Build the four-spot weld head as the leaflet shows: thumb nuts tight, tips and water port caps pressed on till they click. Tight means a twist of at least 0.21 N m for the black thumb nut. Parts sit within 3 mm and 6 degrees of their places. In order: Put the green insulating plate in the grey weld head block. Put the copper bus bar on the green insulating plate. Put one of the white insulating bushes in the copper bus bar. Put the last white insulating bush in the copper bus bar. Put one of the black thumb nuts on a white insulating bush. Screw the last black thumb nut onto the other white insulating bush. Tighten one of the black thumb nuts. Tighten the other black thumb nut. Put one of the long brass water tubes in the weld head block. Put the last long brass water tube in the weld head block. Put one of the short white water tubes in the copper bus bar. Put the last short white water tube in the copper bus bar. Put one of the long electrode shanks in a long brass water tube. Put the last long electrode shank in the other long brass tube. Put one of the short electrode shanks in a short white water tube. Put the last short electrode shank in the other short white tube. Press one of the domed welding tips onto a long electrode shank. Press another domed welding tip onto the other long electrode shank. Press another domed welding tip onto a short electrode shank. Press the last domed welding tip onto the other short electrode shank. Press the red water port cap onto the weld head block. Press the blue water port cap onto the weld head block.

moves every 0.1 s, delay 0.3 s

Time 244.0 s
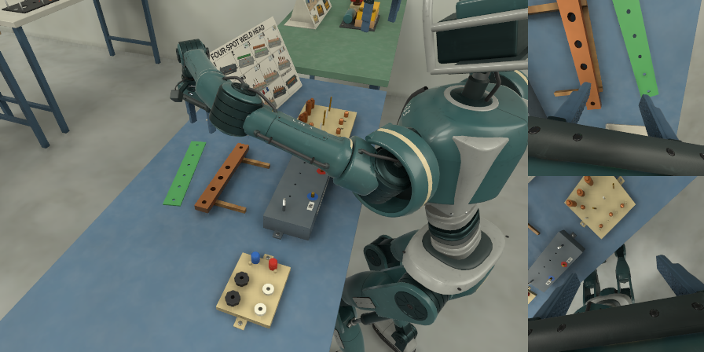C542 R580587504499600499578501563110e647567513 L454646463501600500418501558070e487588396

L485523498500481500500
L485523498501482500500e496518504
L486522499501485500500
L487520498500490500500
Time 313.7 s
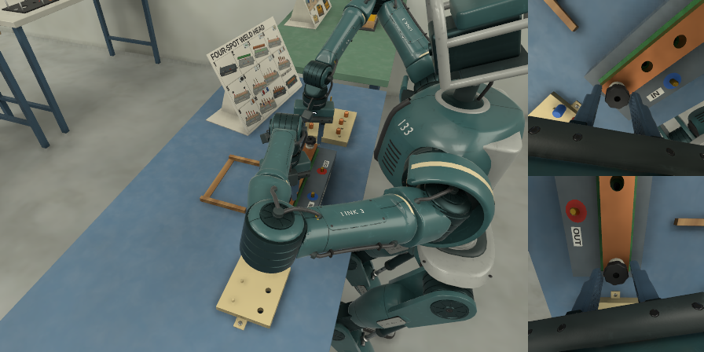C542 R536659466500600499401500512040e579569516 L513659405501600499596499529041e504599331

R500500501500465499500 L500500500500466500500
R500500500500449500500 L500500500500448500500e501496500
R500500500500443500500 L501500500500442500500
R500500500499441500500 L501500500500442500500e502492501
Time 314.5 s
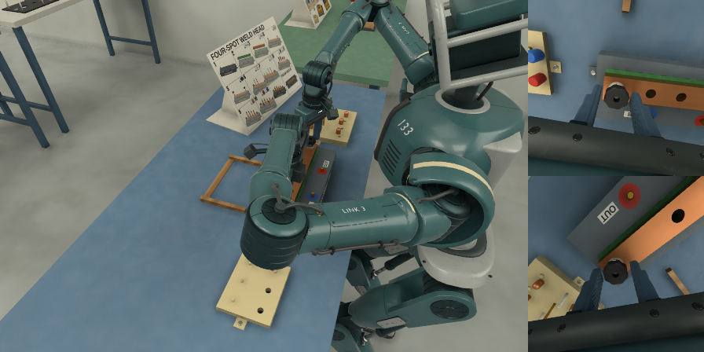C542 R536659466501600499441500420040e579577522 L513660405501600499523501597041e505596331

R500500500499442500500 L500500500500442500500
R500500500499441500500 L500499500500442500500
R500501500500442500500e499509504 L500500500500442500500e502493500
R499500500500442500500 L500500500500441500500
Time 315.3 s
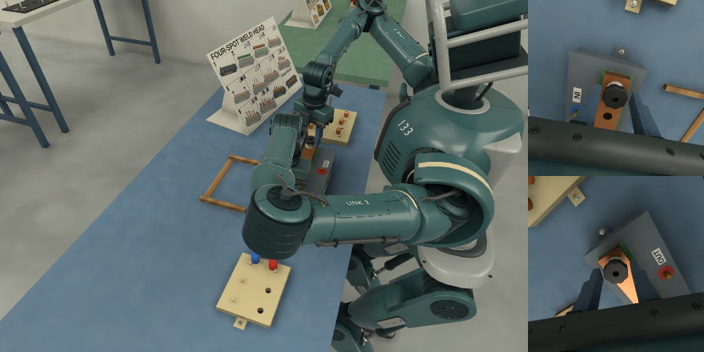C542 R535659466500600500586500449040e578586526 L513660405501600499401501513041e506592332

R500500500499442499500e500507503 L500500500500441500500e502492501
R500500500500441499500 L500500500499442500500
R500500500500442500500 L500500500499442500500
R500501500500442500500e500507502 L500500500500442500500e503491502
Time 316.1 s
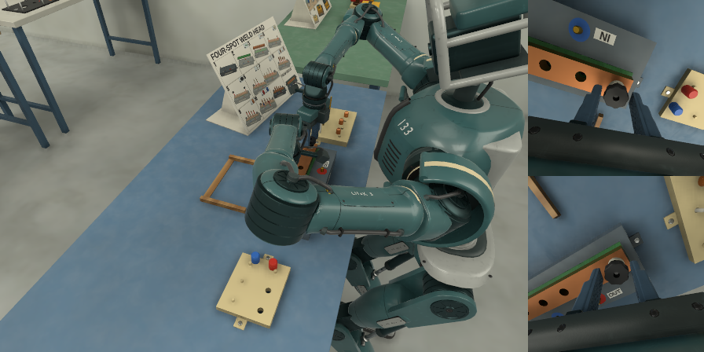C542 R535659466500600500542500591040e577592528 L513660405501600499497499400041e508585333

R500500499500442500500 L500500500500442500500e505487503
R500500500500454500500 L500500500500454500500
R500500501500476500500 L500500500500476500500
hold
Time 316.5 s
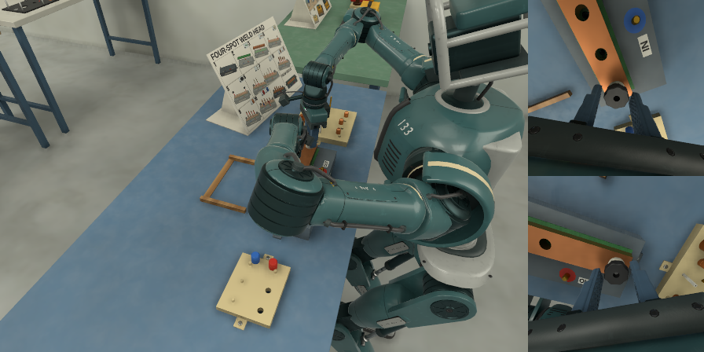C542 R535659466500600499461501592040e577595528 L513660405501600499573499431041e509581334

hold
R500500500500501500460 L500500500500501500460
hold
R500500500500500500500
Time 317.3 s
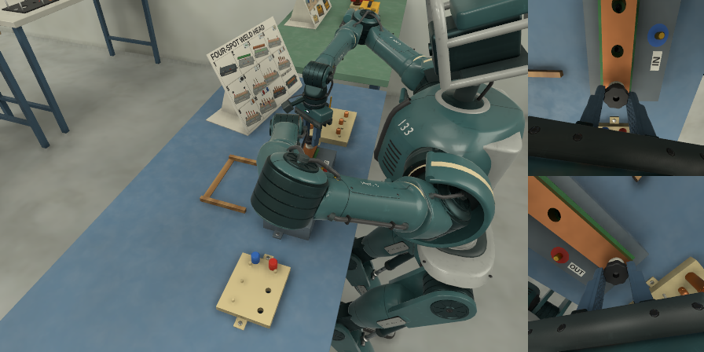C542 R536659466500600499442501582031e577596529 L513660405501600499585498448031e509580335

R500500500500535500500e501494499 L499500501500534500500
R500500500500552500500 L499499500501552500500
R500500500500557500500 L499499500501558500500
R500500500500558500500e501492498 L499499500501559500500
R500500500500559500500 L499499500501559501500
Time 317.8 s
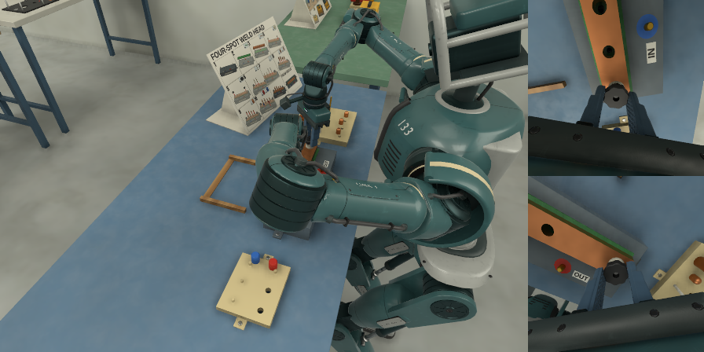C542 R536659466500600499481501598031e577594528 L513660405501600499557498418031e509582334

R500500500500559500500 L500499500501558501500e498506498
R500500499500558500500 L500499500501558500500
R500500499501558500500e500491497 L500499500501559500500
R500500499501558500500 L500499500501559500500
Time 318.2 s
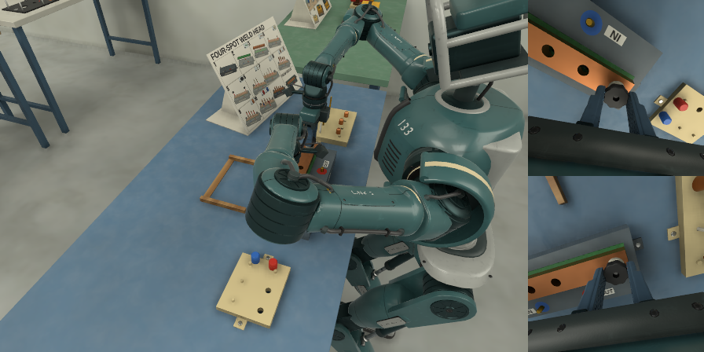C542 R536659466500600499568501573031e577592528 L513660405500600499467499405031e507586333

R500499499501558500500 L499499500501558500500e499506498
R500499499500559500500 L499499499500558500500
R500499499500559500500e501490497 L499499499500558500500
R499499499500558500500 L499499499500559499500
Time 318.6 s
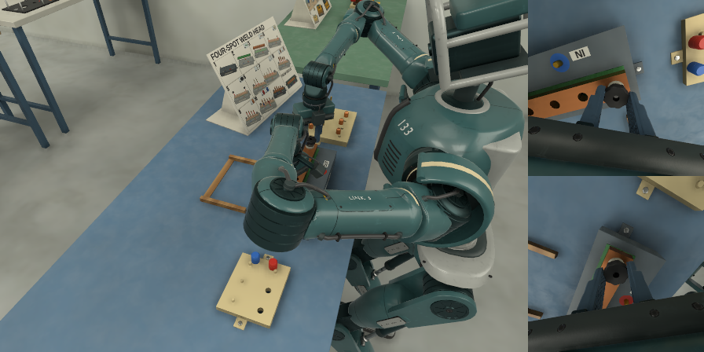C542 R536659466500600500600500509031e578589527 L513660405500600499412500452031e506590332

R499499499500558500500 L499499499500558499500
R499499499500559500500e501489496 L499499499501558500500e500506498
R499499499501559501500 L499499499501558500500
R499499500501558501500 L498499499500558500500
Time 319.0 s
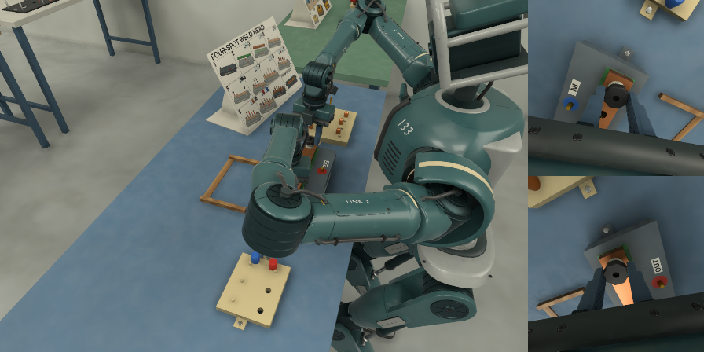C542 R536659466501600499574499432031e578585525 L513660405501600499406501533031e505593332

R500499500500558500500e501489495 L498499499500559500500e500504500
R500499500501558500500 L498499500500559500500
R500499500501558500500 L498499500500558500500
R500499499501559500500 L498499500501558501500
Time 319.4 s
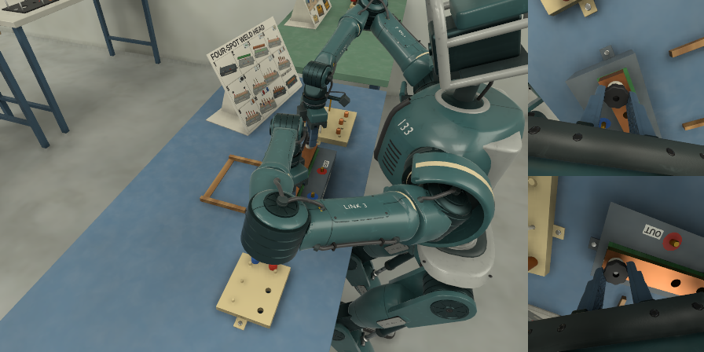C542 R536659466501600499499499400031e578581524 L513660405501600499461501592031e505595331

R500499499501559500500e501486492 L498499500501558501500e500504499
R500499499501558500500 L498499500501558500500
R500499499501558500500 L498499500501559500500
R500499499501558500500e501484489 L498499501501559500500e500504499
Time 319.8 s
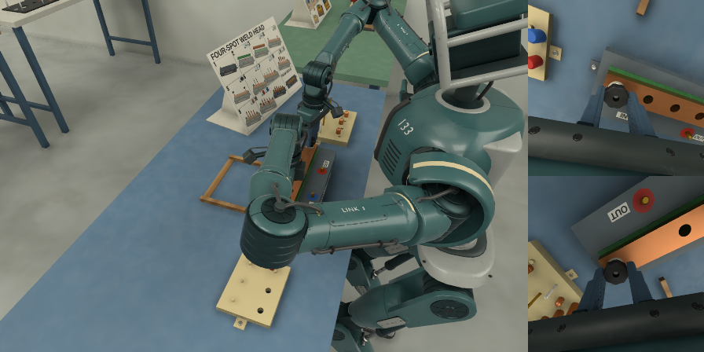C542 R536659466500600499425499434031e579576521 L513660405501600499542501591031e504598331

R500499499501546500500 L498499501501546500500
R500499499500524499500 L498499501501523500500
L499498501501506500500
hold
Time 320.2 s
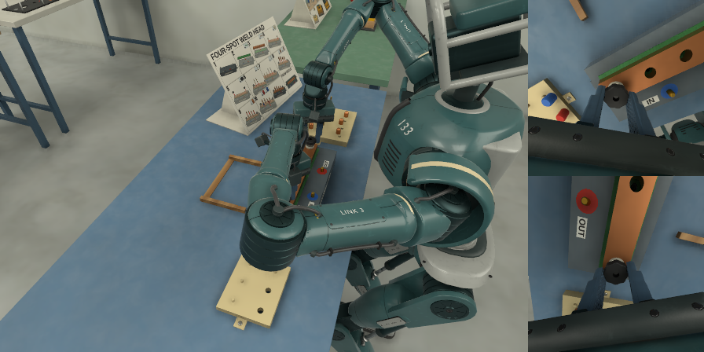C542 R536659466500600500400500506031e579571517 L513660405501600498594500534031e504600331

hold
R500499499500500500515 L499498501501500500514
R500499499500500500509 L499498501501500500509
hold
hold
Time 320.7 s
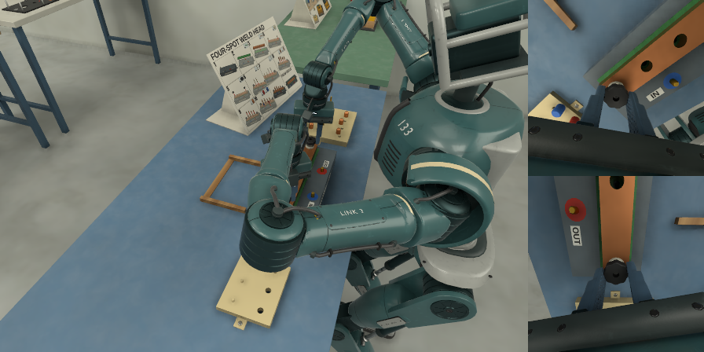C542 R536659466500600499401500512031e579570517 L513660405501600498596500529031e504600331

R500500501500487499500 L500501500500487499500
R500500500500465499500 L500501500500465499500
R500500500500448500500 L500501500500448500500e501494500
R500500500499443500500 L500500500499443500500
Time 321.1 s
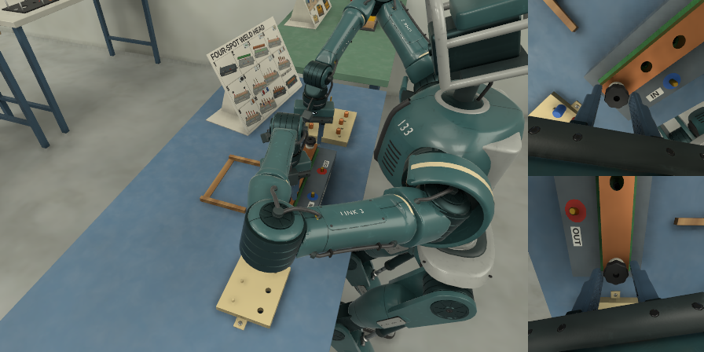C542 R536659466500600499401500511040e579571517 L513659405501600499595500530040e504600331

R500500501500442500500 L500499500499442500500
R500501500500442500500e499511506 L500500500500441500500e502494500
R500500500500441500500 L500500500500441500500
R500499500500441500500 L500500500500442500500
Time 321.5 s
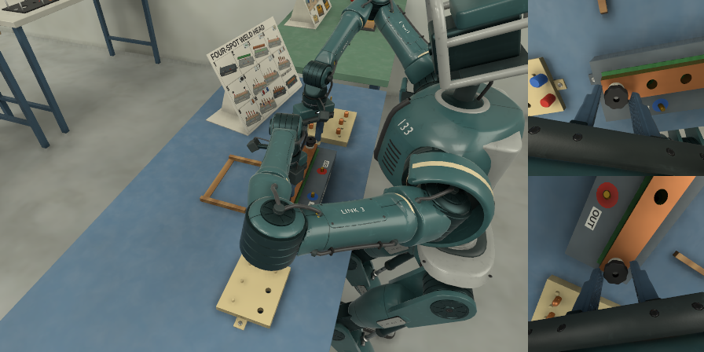C542 R536659466500600499418500442040e579576521 L513660405501600499552500585040e504598331

R500500500500442500500 L500500500499442500500e501494501
R500501500500442500500 L500500500499442500500
R500500500500442499500e499509505 L500500500500442500500
R500500500500442499500 L500500500500441500500
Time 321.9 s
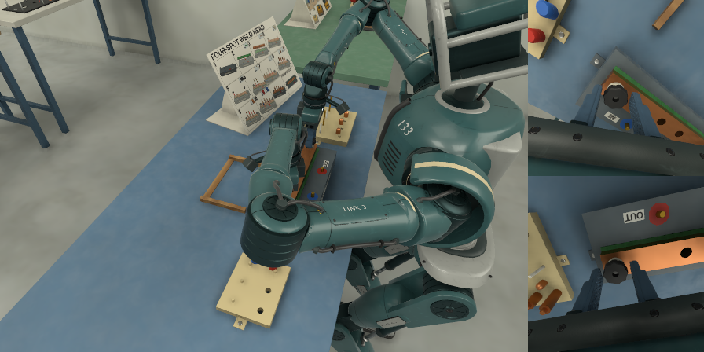C542 R535659466500600500499500400040e578581524 L513660405501600499461501592040e505595331

R500500500499442500500e500507503 L500499500500441500500e502491501
R500500500499441500500 L500500500499442500500
R500500500500441500500 L500500500500442500500
R500500500500442500500 L500500500500442500500e502493501
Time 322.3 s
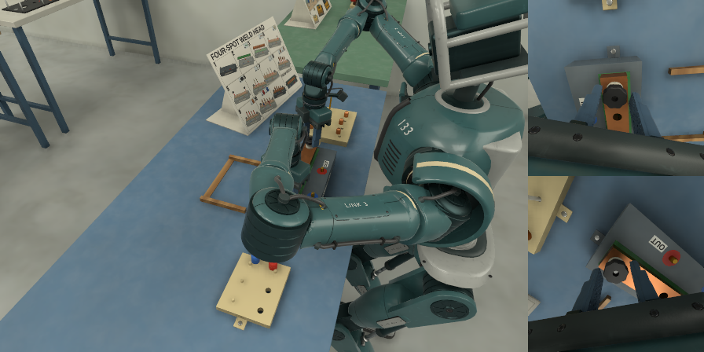C542 R536659466501600500566500425040e578585525 L513660405501600499409501542040e505593332

R500500500500442500500 L500500500500441500500
R500500500500442500500e500506502 L500500500499442500500
R500500500500442499500 L500500500499442500500e503490502
R499500500500442499500 L500500500499442500500
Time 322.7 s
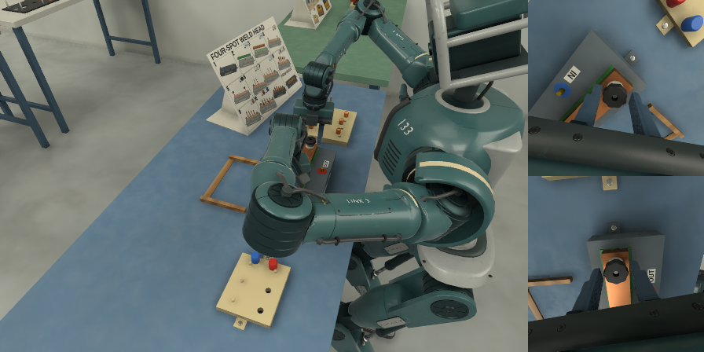C542 R535659466500600499600500499040e577589527 L513660405501600499408501461040e506590332

R500500500499441500500 L501499500500441500500
R500500500499441500500e500506502 L500500500499441500500
R500500500500442500500 L500500500499442500500
R500500500500442500500 L500500500499442500500
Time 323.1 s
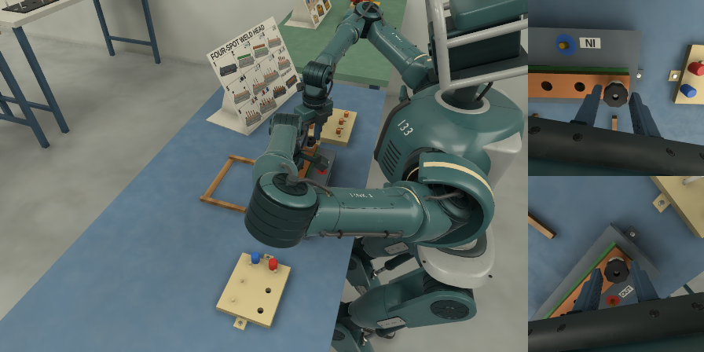C542 R535659466500600500568500573040e577592528 L513660405501600499467499406040e507586333

R500500500500442500500 L500500500500442500500e504489502
R500500500500441500500 L500500500500441500500
R500500500500454500500 L500500500500454500500
R500501500500476500500 L500500500499477500500
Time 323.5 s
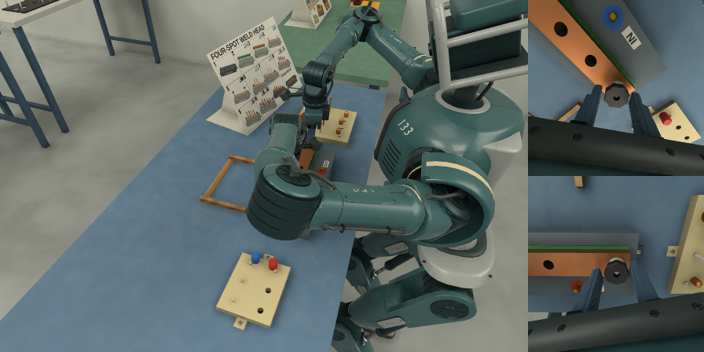C542 R536659466500600499491501600040e577595528 L513660405501600499548498412040e508583334

R500500500 L500500500499494500500
hold
R500500500500501500460 L500500500500500500460
hold
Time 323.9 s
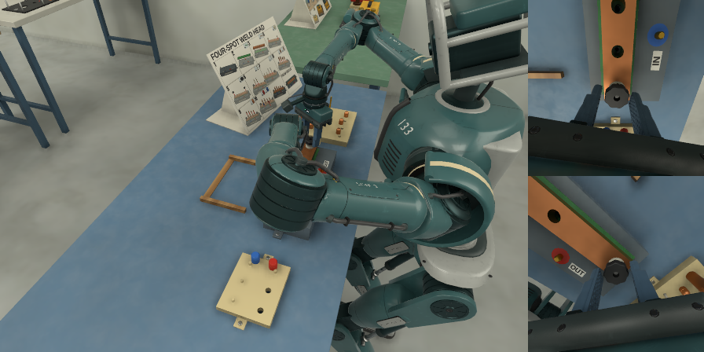C542 R535659466500600499442501581040e577597529 L513660405501600499585498448040e509580335

L500500500
R500500500
R500500500500512500500e500495498 L499500500501513500500
R500500500500535500500 L499500500501535500500
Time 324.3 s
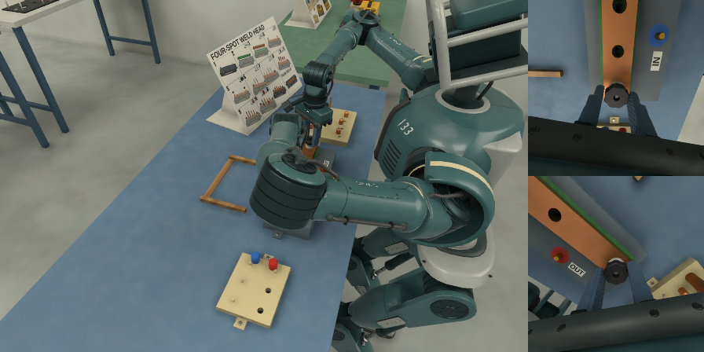C542 R536659466500600499442501582032e577597529 L513660405501600498586498448033e509580335

R500500500500552500500 L499500500501552500500
R500500500500557500500e500493498 L499500500501557501500e498507498
R500500500500558500500 L499500500501558501500
R500500500500558500500 L499500500501558500500
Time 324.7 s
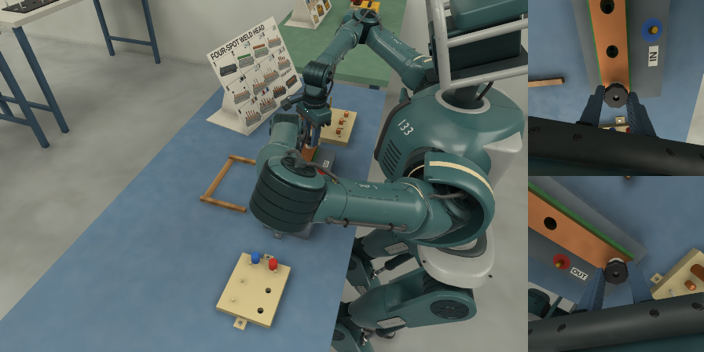C542 R536659466500600499481501598032e577595529 L513660405501600499557498418032e508583334

R500500500500559500500e500492497 L499500500501559500500
R500500499500559500500 L499500500501559500500
R500500499500558500500 L499500500501559500500e498508497
R500500499500558500500e501491497 L499500500501558500500
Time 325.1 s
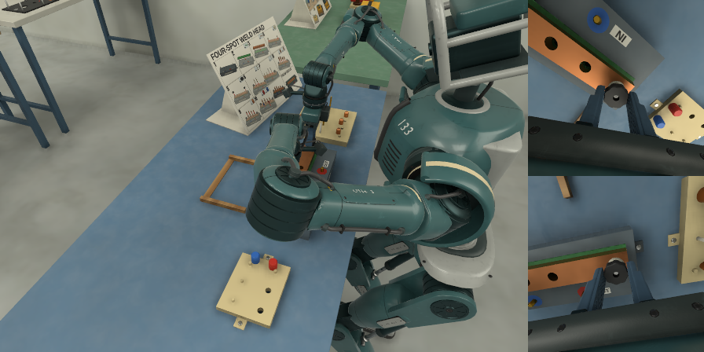C542 R536659466500600499551501586032e577592528 L513660405501600498488499401032e507587333

R500500499500559500500 L499499500501558500500
R500500499500559500500 L499499500501558499500e499506497
R500500499500558500500 L499499500501558499500
R499500499500558500500e500490496 L499499500501558499500
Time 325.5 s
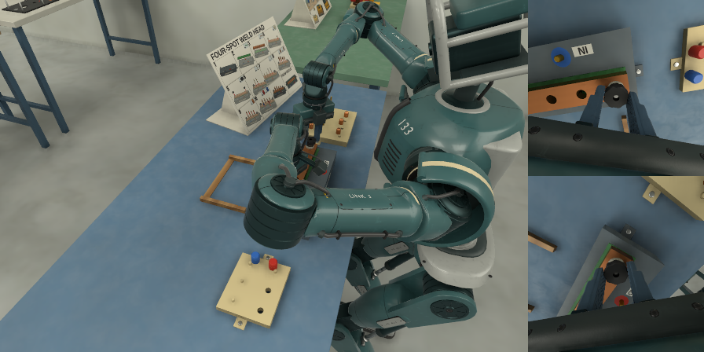C542 R536659466500600499598500519032e578589527 L513660405500600498418499443032e506590333

R499499499500558500500 L499499499501559499500
R499499499500558500500 L499499499501559499500
R499499499500559500500e500490495 L499499500501559500500e499505498
R499499499500559500500 L499499500501558500500
